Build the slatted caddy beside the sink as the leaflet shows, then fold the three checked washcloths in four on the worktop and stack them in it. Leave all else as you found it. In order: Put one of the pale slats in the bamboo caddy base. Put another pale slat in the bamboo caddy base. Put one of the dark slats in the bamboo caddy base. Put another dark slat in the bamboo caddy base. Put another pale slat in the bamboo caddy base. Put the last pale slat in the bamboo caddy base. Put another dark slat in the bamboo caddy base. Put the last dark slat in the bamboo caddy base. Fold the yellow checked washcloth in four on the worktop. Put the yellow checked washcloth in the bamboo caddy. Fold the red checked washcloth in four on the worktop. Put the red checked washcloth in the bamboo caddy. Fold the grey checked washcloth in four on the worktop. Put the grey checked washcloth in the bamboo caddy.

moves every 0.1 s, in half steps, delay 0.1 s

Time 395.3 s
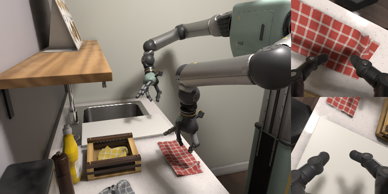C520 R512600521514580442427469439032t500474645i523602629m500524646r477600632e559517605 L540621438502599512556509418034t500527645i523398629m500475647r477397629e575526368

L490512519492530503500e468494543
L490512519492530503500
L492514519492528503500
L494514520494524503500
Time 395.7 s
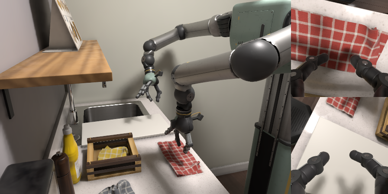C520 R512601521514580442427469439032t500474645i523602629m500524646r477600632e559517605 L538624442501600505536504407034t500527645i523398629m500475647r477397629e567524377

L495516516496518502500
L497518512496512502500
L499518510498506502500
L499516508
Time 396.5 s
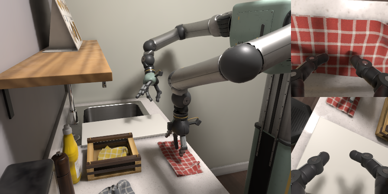C520 R512600521514580442427469439032t500474645i523602629m500524646r477600632e559517605 L536631447500600501524501403034t500527645i523398629m500475647r477397629e564527385

hold
L502500498
L502504500
L502508502500502500500
L502510504
L502512504
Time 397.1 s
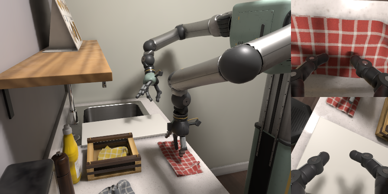C520 R512600521514580442427469439032t500474645i523602629m500524646r477600632e559517605 L536632447500600501523501403034t500527645i523398629m500475647r477397629e564528386

L502514504
L502512502
L502510500
L502508500
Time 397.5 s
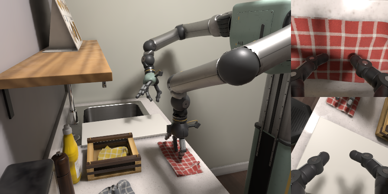C520 R512601521514580442427469439032t500474645i523602629m500524646r477600632e559517605 L535635448500600501523501403034t500527645i523398629m500475647r477397629e563530388

L502506498
L502504498
L502506498
L502506498498500500500
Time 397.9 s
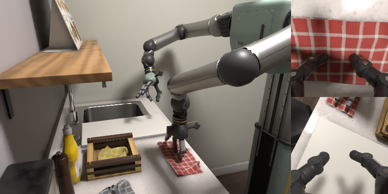C520 R512600521514580442427469439032t500474645i523602629m500524646r477600632e559517605 L535636448500600501523501403033t500527645i523398629m500475647r477397629e563531388

hold
hold
Lm500499501
Lt500498500m500500501
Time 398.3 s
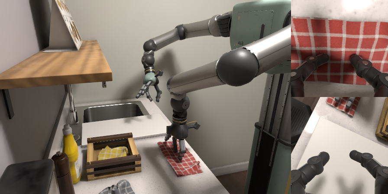C520 R512600521514580442427469439032t500474645i523602629m500524646r477600632e559517605 L535636448500600500523500403033t500527645i523398629m500476646r477397629e563531389

Lt500495500m500504500
hold
Lt500495500m500504500
Lt500495500m500504500
Lt500495500m500504501
Lt500495500
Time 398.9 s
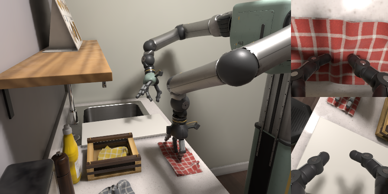C520 R512600521514580442427469439032t500474645i523602629m500524646r477600632e559517605 L535636448500600500523500403025t500523645i523398629m500480646r477397629e563531389

Lt500495500m500504500
Lt500495500m500504500
L504504496498498500500t500495500m500504500
Lm500504500
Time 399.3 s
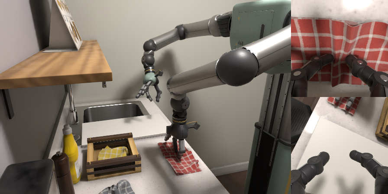C520 R512600521514580442427469439032t500474645i523602629m500524646r477600632e559517605 L535636448500600500523500403015t500517645i523398629m500484646r477397629e563531389

L504504500500500500500t500496500m500504500
Lt500496500
Lt500496500m500504501
Lt500501500
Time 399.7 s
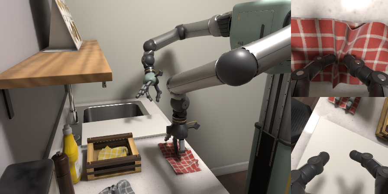C520 R512600521514580442427469439032t500474645i523602629m500524646r477600632e559517605 L535636448500600499523499403009t500514645i523398629m500487646r477397629e563531389

L504504498t500501500m500504500
Lm500505500
Lm500505500
Lm500502500
Lt500489496i500502502m500515493r500501501
Lt500479490i500506505m500529482r500504504
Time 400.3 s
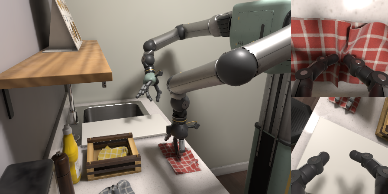C520 R512600521514580442427469439032t500474645i523602629m500524646r477600632e559517605 L535636449500600500523500403006t500515645i523398629m500491647r477397629e563531389

Lt500473485m500537473r500507506
Li500506505r500507506
Li500506505m500535475r500507505
Li500506505r500507505
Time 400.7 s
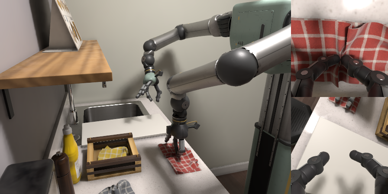C520 R512600521514580442427469439032t500474645i523602629m500524646r477600632e559517605 L535636449500600499523499403000t500511643i523404635m500494645r477404635e563531389

Li500506504r500506504
L504500496i500504503r500507504
L504498496i500503502
L502494496i500503502r500505503
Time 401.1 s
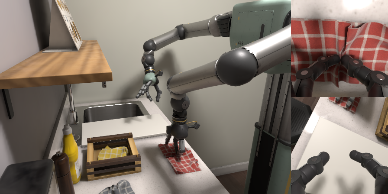C520 R512600521514580442427469439032t500474645i523602629m500524646r477600632e559517605 L535636449500600499523499403000t500511643i523410639m500494645r477411640e563531389

L502488498i500501501r500506503
L502484498i500501500
L502484498
L502484498i500499500r500503501
